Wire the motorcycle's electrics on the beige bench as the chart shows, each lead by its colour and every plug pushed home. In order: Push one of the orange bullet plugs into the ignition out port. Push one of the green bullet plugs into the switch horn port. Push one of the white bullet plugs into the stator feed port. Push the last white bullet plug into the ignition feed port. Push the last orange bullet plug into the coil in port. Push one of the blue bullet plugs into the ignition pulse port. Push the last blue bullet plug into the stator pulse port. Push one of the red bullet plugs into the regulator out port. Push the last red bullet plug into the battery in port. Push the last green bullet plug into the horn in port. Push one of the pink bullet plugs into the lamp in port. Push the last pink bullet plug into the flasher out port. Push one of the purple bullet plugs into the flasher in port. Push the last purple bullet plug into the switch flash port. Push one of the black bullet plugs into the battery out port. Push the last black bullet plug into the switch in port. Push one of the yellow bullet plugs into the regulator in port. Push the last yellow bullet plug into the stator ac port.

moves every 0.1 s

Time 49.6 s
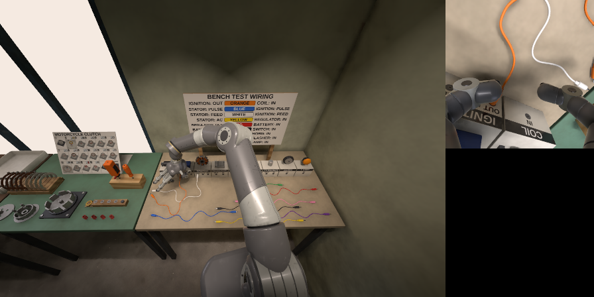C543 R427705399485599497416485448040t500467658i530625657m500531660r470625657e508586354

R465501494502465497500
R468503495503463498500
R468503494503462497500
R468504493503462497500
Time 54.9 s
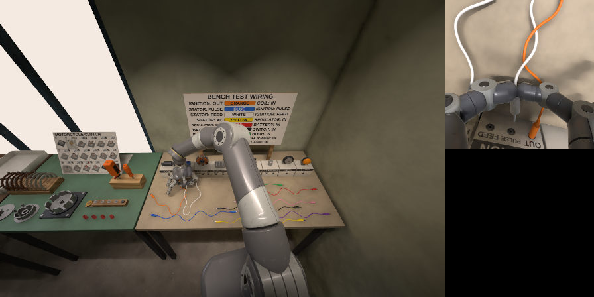C543 R441713395499600496402498479000t500485658i530608669m500506660r470608670e506584353

R512514519499513500500
R505511517499508500500t500512493i500497502m500481488r500497502
R502506511500504500500
R500502505t500513492i500497502m500480486r500497502
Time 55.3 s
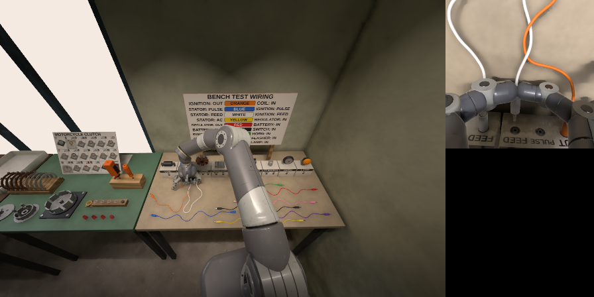C543 R444718402498600494400498494000t500485658i530605671m500506661r470605672e506590355

Rt500514491i500497502m500479485r500497501
hold
Rt500515491i500497501m500478484r500497501
hold
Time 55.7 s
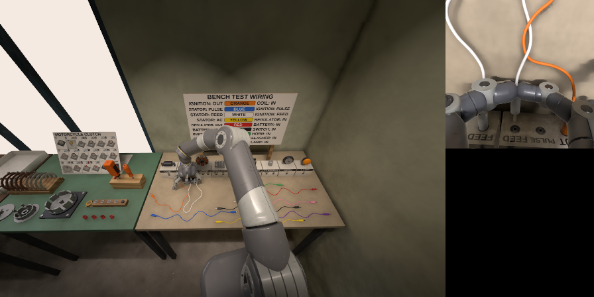C543 R444718402498600495400498493000t500486658i530601674m500506661r470601673e506590356

R500500501500501500500t500516490i500497501m500476483r500497502
R499499504
R498499507t500517489i500497501m500475481r500497502
R498500508
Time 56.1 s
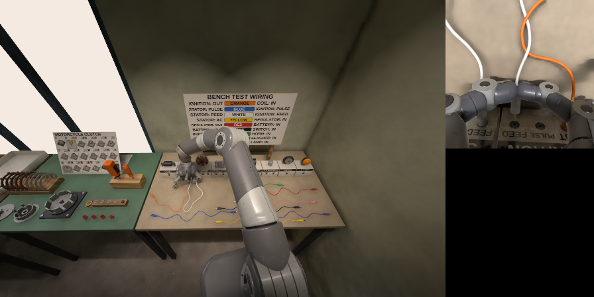C543 R444718404498600495400498494000t500486659i530598674m500506661r470598675e506591356

R500501507i500497502m500474480r500497501
R500502507
R500502506501499499500
R499498506504497497500
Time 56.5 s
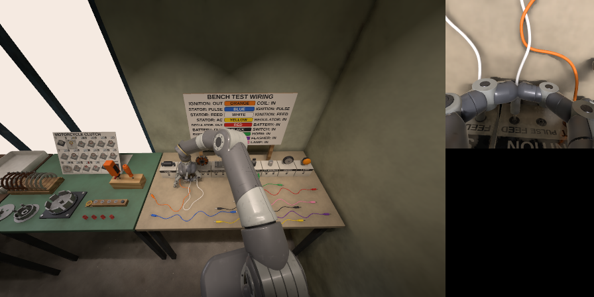C543 R444719407500600496400500493000t500486659i530596676m500506661r470595676e504593356

R499494507507496496500
R499492508507495496500
R499491509506496496500
R499493510t500518488i500499500m500473480r500499500
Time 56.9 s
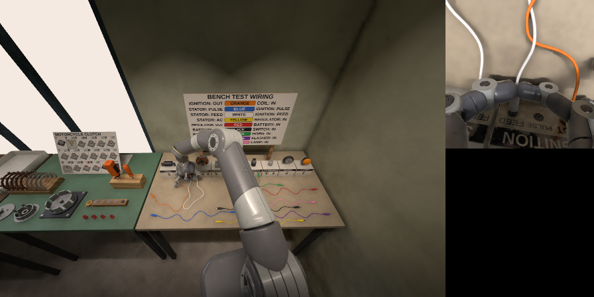C543 R443718408506600503401506488000t500486660i530596676m500506661r470595676e500590354

R500494513503499499500
R501495514
R501495513
R501495511t500519487m500472479
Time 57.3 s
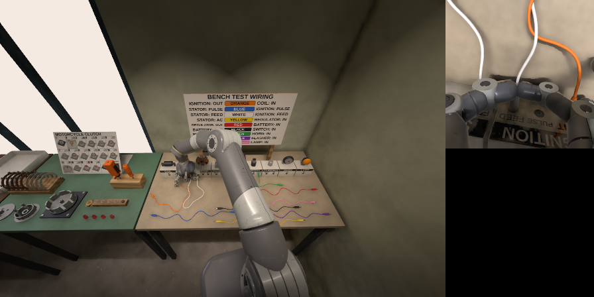C543 R443717410507600503401507488000t500486660i530594676m500506662r470594676e499591355

hold
hold
R501495506t500516489i500503499m500476482r500503499
R500495502t500502494i500514493m500495492r500512494
R500495500t500487497i500526484m500517497r500522488e504495499
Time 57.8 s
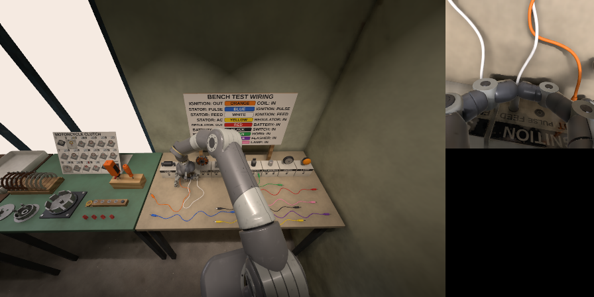C543 R444717409507600504401507488000t500486660i530599675m500506662r470598675e499590354

R500496499t500482497i500522486m500525498r500521487
R499498499t500479499i500516489m500528500r500516489
Rt500487500i500509493m500516501r500512491
R500499499t500494501m500505501
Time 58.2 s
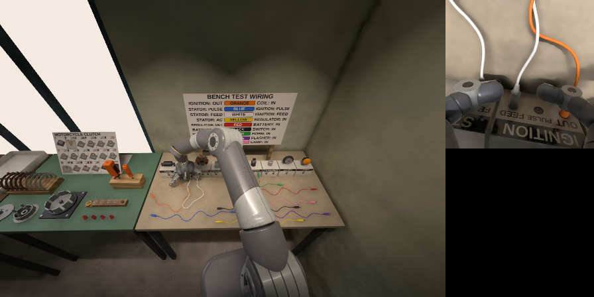C543 R443716409506600505401507487042t500467657i530623659m500532659r470620660e500589354

R501497498500499500500
R500492496500498500500m500499500
R498487492500497500500
R492480485499493501500
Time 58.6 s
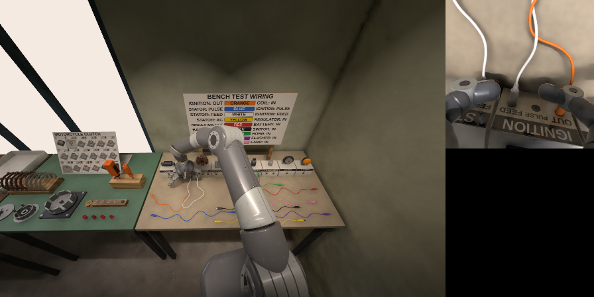C543 R443713407506600505401507484043t500466658i530625657m500532660r470624657e501586352

R483476479499488501500
R472483478499481501500
R464493479498475501500
R461499482497473501500
